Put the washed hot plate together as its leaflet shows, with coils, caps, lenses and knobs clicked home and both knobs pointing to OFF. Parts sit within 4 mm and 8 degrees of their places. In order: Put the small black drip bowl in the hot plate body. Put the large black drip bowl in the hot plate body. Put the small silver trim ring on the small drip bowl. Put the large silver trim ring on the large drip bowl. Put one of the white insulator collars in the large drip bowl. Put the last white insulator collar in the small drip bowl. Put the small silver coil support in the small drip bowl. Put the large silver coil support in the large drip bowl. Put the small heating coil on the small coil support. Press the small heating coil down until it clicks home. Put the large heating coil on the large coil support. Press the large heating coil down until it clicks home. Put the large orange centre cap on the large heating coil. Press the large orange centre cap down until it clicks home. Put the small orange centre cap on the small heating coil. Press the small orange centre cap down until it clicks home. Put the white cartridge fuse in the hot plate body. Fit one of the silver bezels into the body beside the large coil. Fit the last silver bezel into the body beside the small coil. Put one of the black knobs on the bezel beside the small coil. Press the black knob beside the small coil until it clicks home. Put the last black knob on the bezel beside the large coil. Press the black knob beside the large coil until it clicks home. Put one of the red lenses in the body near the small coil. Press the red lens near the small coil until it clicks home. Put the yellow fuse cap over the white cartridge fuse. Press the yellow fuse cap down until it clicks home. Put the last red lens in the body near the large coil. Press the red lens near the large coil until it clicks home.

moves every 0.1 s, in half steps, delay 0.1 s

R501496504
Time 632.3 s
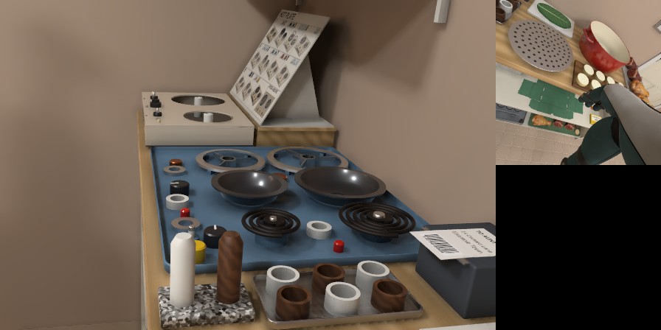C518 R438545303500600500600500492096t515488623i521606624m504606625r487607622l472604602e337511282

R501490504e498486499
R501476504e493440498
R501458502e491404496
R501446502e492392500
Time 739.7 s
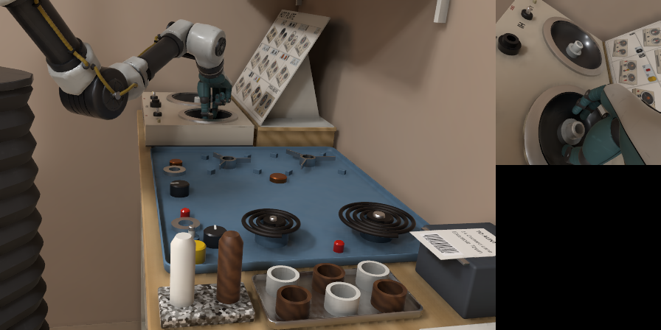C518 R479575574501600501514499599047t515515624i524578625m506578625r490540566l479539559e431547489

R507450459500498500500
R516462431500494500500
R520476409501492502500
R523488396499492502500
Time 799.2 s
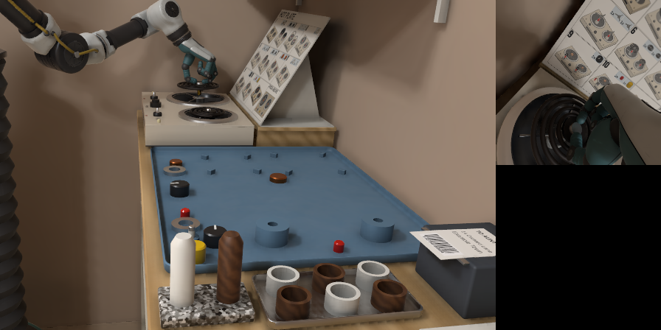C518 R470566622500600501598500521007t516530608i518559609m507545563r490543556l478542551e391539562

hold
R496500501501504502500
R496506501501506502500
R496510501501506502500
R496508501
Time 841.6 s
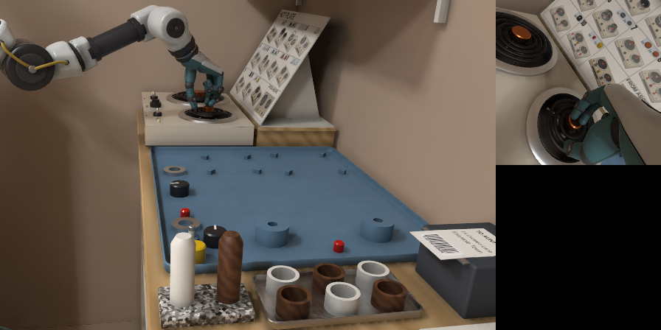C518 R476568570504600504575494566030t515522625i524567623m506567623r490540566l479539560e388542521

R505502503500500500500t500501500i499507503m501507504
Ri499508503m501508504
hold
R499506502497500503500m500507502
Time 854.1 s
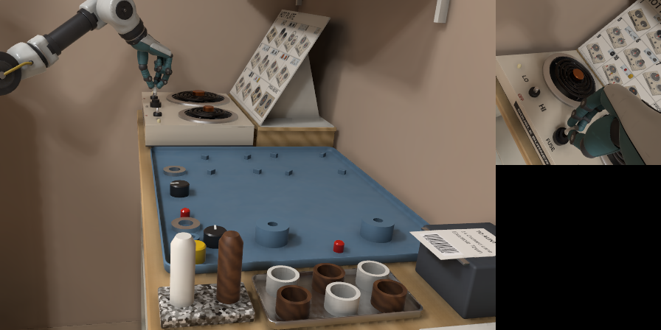C518 R442561592503600506575494566002t515538624i524554625m506556625r490542560l479541554e363549534

hold
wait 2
R498502501496500499500
R498508501491498498500
R498510501
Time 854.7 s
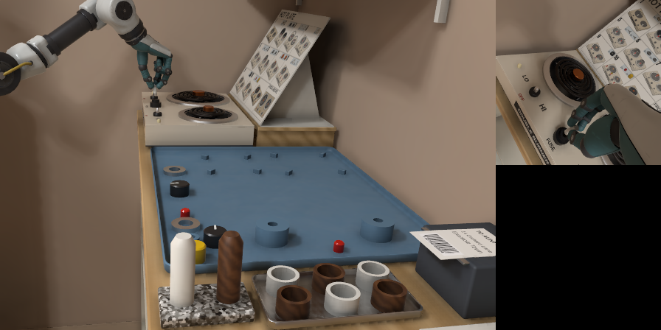C518 R442562592504600504575494566002t515538624i524554625m506556625r490542560l479541554e362548535

R498508501498500499500
R498506501
R498506501
R498510499
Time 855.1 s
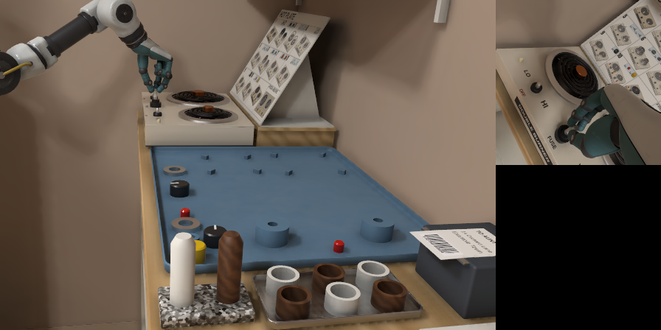C518 R442564592504600502574495567002t515538624i524554625m506556625r490542560l479541554e362549535

R498514499
R496514499
R496510501
R496504501
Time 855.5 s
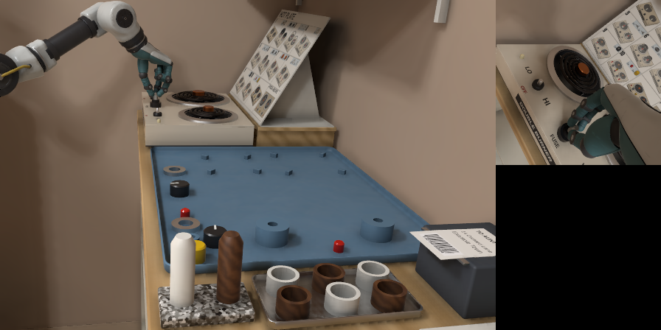C518 R442568592504600502574495567002t515538624i524554625m506556625r490542560l479541554e361550534

Rt501503500
hold
R498496501
hold
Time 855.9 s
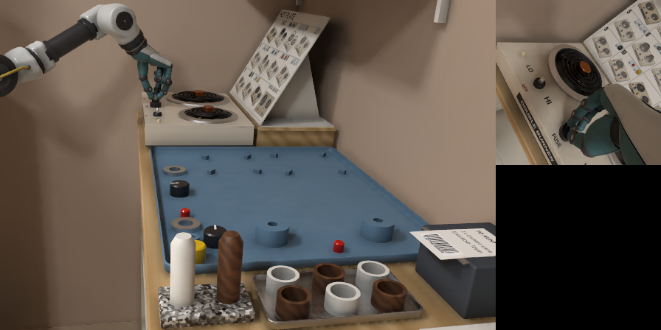C518 R442568592504600502574495567002t515537624i524554625m506556625r490542560l479541554e361550534

Rt500502500i500499500m500499500
Rt499500500i500499500m500499500
Rt500498500i500502500m500502500
Rt500496500i500504500m500504500
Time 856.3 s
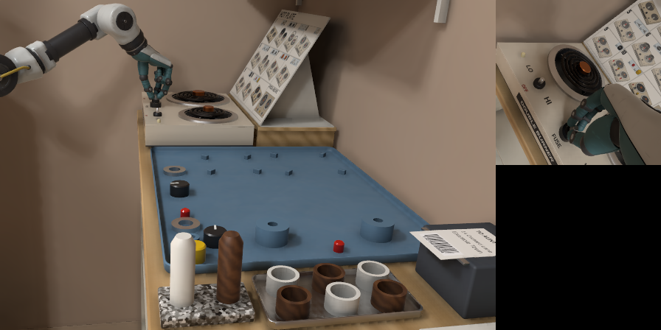C518 R442568592504600502574495567003t515537625i524554626m506556625r490542560l479541554e361550534

Rt500493500i500509500m500508500r500499502l500500501
Rt500495500m500506500r500498503
Rm500503500r500498503l500500502
Rr500499503
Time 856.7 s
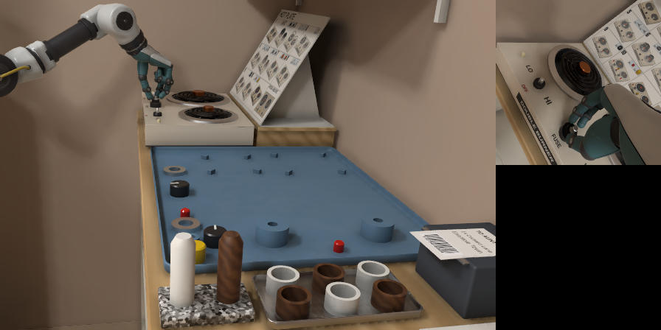C518 R442568592504600502574495567017t515531625i524563626m506563625r490540562l478541555e361550534

Rl500500502
Rr500500502
R496488499l500500502
R498472499r500501502l501498503
R501458487500496500500
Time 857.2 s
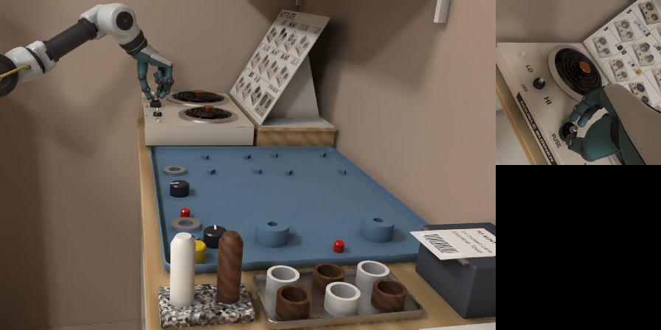C518 R442567592504600502574495567018t515530625i524564626m506563625r490540565l478541557e361549534

R507452467500490500500l500499501
R513456440498484501500l500500501
R521466419498482501500
R522480413498480501500
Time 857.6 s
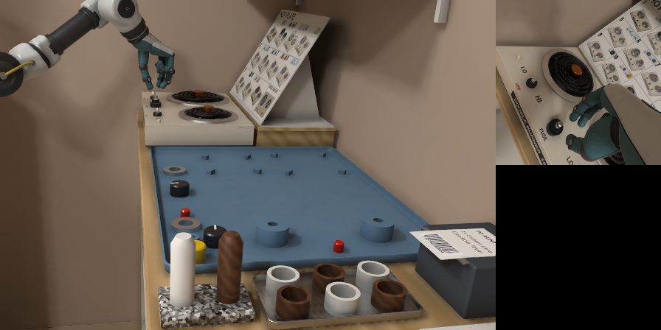C518 R444559584504600502569496572018t515530625i524564626m506563625r490541566l479539560e369549525

R521486417500482500500
R514488432501486502500
R509492450501490502500
R504494470500494500500
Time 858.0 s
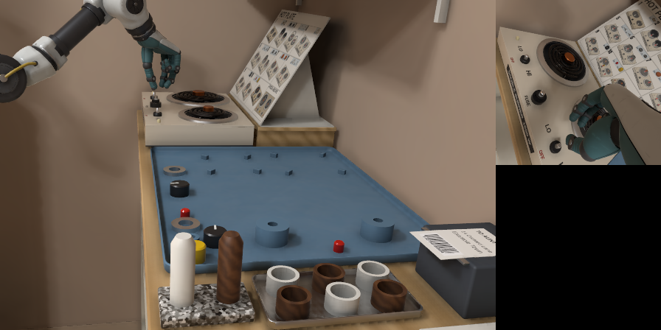C518 R449557568503600502560496580018t515530625i524564626m506563625r490541566l479539560e377549508

R501496487
hold
hold
hold
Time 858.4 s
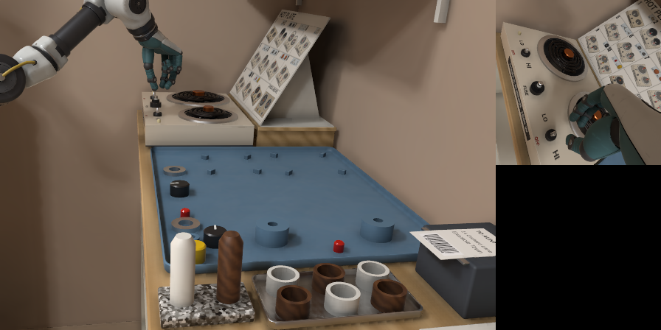C518 R450557565503600502559496581018t515530625i524564626m506563625r490541566l479539560e378548506

R498496501t500495501i500506501m500497498
Rt500483502i498520502m499486486
Rt500468501i496533501m499482469
Rt500464498i493534497m500485458
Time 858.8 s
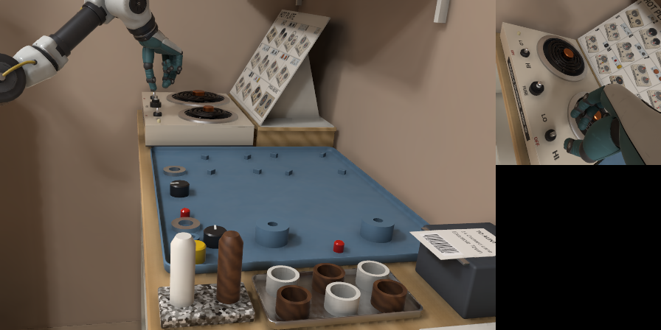C518 R450557565503600502559496581037t515514627i522584628m505549609r490541566l479539560e378548506

Rt500474496i494522495m501495466
Ri495509497
Rm501500493
Ri499503499
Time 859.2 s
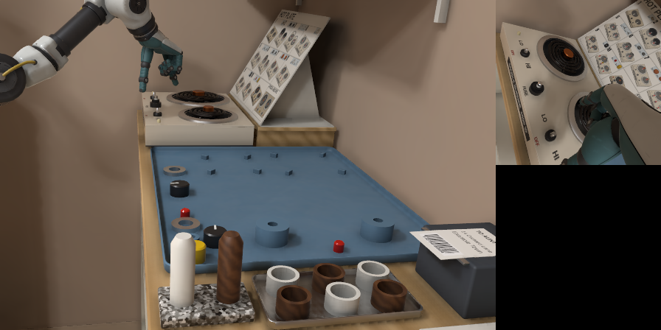C518 R450557565503600502559496581070t515489623i515604624m506544575r490541566l479539560e378548506

Rt500499500m500500499
Rt500501501i500499501
R499500490498498501500t500516501i500488501
R503506474498496501500i500489501
R511514451500492500500t500513498i500486495
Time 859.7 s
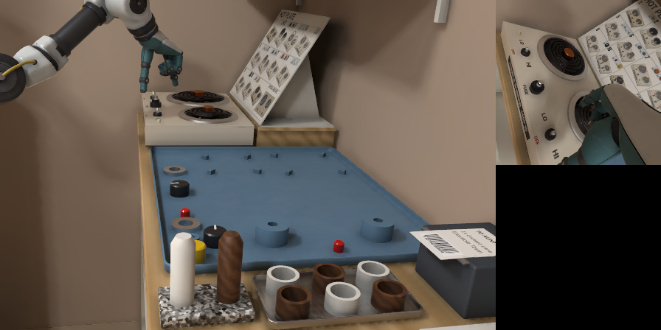C518 R450557563503600501558497582054t515501624i515595625m506544574r490541566l479539560e379548504

R518520431500486500500t500508492i500487487
R522524413500482500500i500493492
R523528404501478502500i500496492
R524530400499478502500t500504493
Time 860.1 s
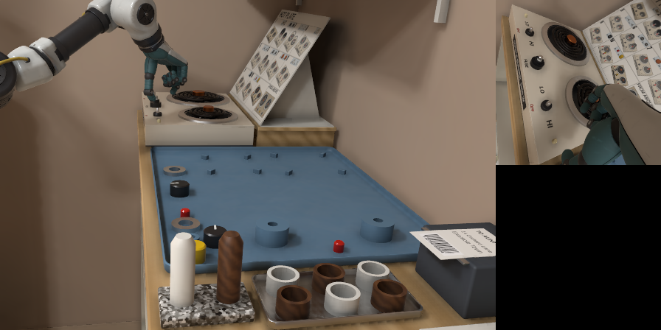C518 R455563547502600502548498588039t515509617i515583615m506544574r490541566l479539560e383543482

R524530400499478502500t500504498i500497499m500500499r500500499l500500499
R524532400498478501500t500506498i500495500m500500497r500500497l500500497
R524532400500478500500t500501498i500500499m500499500r500499500l500500499
R526532399500478500500t500499498i500502499m500500501l500500501
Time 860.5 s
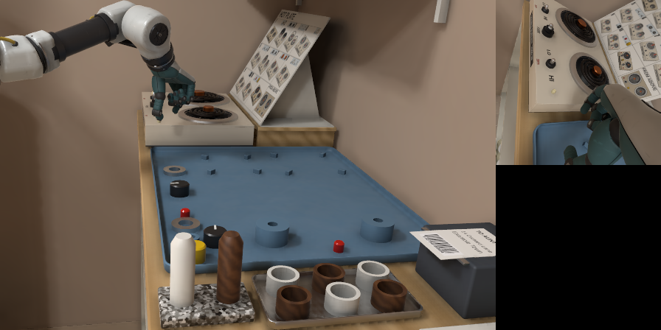C518 R461571524501600501532499595032t515514613i515579612m506543573r491540565l479539558e386531463

R525532402498478501500t500498498
R522536409498478501500t500499499
R521542417498480501500
R514542440498484501500
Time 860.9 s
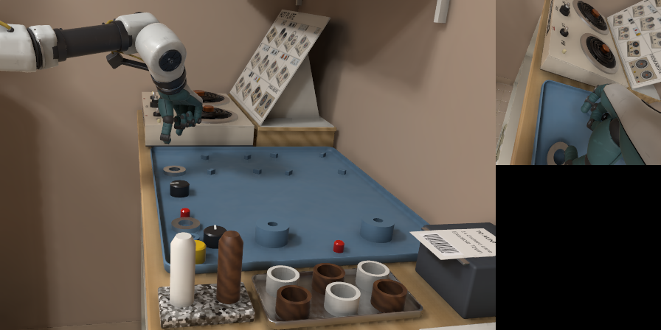C518 R466578508501600500519500598035t515512611i515581612m506544574r490540566l479539560e388525460

R505540467498488501500
R499526490
R498510499500498500500
hold
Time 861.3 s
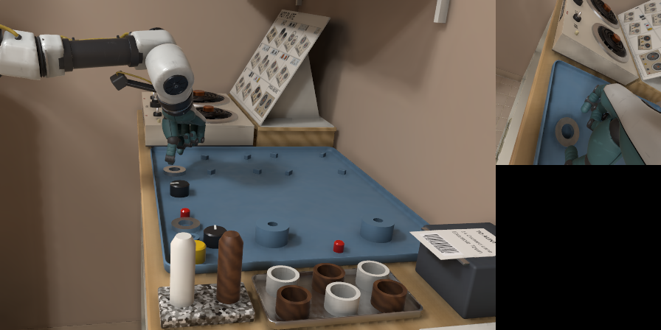C518 R468584503500600500514500599035t515512611i515581612m506544574r490540566l479539560e389527464

hold
hold
R496498501
R496508501
R496520501
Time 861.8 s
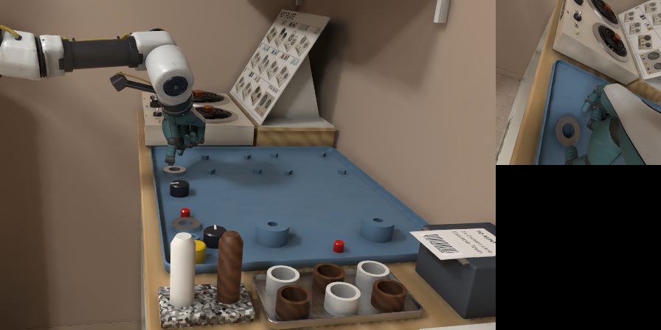C518 R467585503500600500514500599035t515512611i515581612m506544574r490540566l479539560e389527464

R496526501
R496524501
R496518501
R496514501
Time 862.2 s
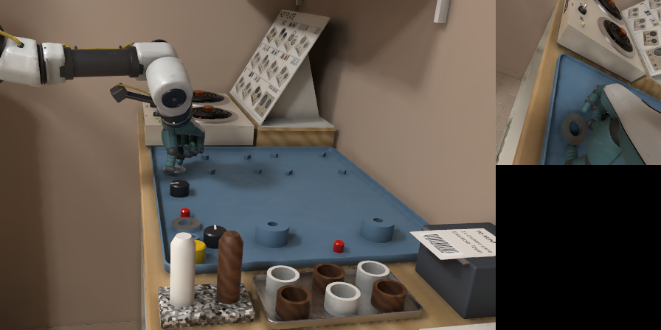C518 R467590503500600500514500599035t515512611i515581612m506544574r490540566l479539560e389529467

R498508501
R498506499
hold
Rt499500500
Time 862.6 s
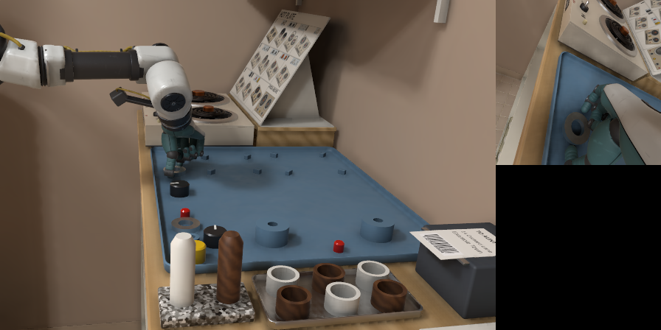C518 R467591503500600500514500599035t516513611i515582612m506544574r490540566l479539560e389530468

Rt501505496i501494496
hold
R496504501
Rt500505499i500497499
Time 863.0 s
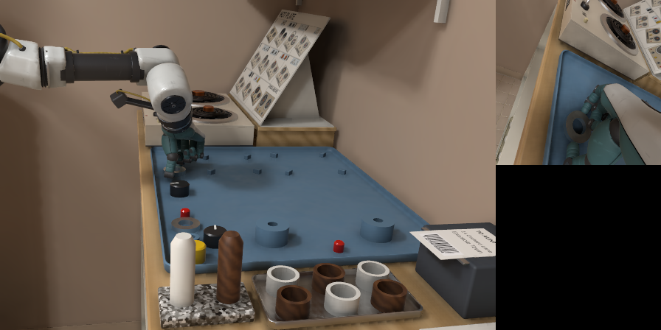C518 R468592503500600500514500599028t516517607i516576608m506544574r490540566l479539560e389530468

Rt500505500i500495500
hold
Rt500499500i500499500
Rt500502499i500498499m500500499r500501498l500500499
Rt501505498i501495498m500500497r500500497l501500497
hold
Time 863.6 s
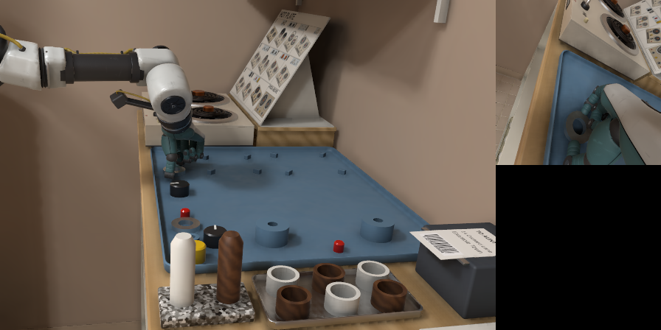C518 R467592503500600500514500599024t516520607i516574607m506544574r490540565l478539559e389530468

Rt501506499i501494499m500500497r500500497l501501497
Rt500506499m500500497r500500497l501500497
Rm500500497
Rm500500497r500500497l500500498
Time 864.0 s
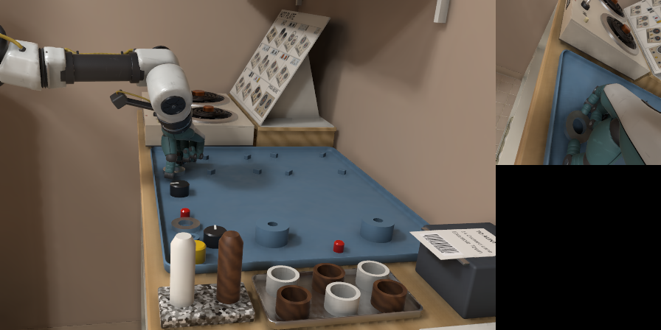C518 R467592503500600500514500599023t516520607i517573607m506544569r491540561l480539555e389530468

hold
R498494501m500500497r499500497l500500498
R496482501
R497468503i501494498m500500497r500501498l500501498
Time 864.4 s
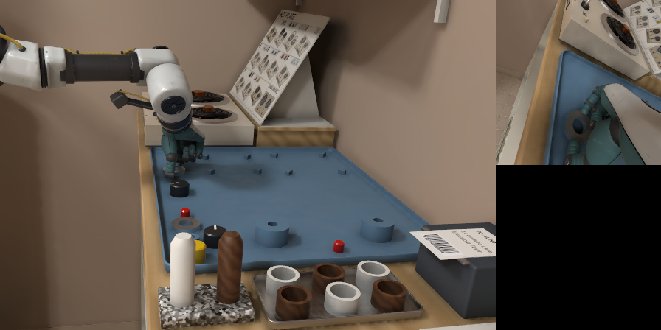C518 R467591503500600500514500599023t516520607i517573608m506544566r490540558l479540553e389530467

R494452510500502500500
R491440521500504500500
R486434541500506500500m500501498r499502499l500501499
R482436561500508500500
